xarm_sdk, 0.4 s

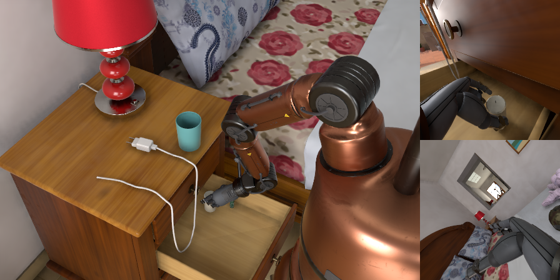R 554 -63 706, 30 94 16, 95 -30 -4, 81, tips 13 -10 103, 18 89 104, 3 90 105, -11 90 102. L 97 524 69, 21 61 -77, 94 -33 -1, 36, tips 12 -6 105, 13 -72 105, 5 -37 62, -8 -34 55. Camera -761 30 1350, 60 35 -72, 49 -87 -1
right.set_servo_cartesian([553.8, -63.4, 706.1, -13.2, -80.6, -94.5])
right.set_gripper_position(850)
right.move_thumb(12.5, -10.3, 103.3)
right.move_index(17.8, 89.0, 104.3)
right.move_middle(3.3, 89.6, 105.3)
right.move_ring(-10.6, 89.9, 102.2)
left.set_servo_cartesian([97.2, 523.6, 69.1, -179.4, -40.0, 70.3])
left.set_gripper_position(375)
left.move_thumb(12.4, -5.9, 104.7)
left.move_index(12.8, -71.5, 105.4)
left.move_middle(5.3, -36.6, 61.9)
left.move_ring(-8.4, -33.9, 54.9)

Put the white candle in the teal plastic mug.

left.set_servo_cartesian([97.1, 523.3, 67.3, -179.4, -40.0, 70.3])
left.set_gripper_position(336)
left.move_thumb(12.9, -10.6, 104.7)
left.move_index(12.8, -66.4, 105.4)
left.move_middle(5.3, -36.0, 62.2)
left.move_ring(-8.4, -34.5, 55.3)
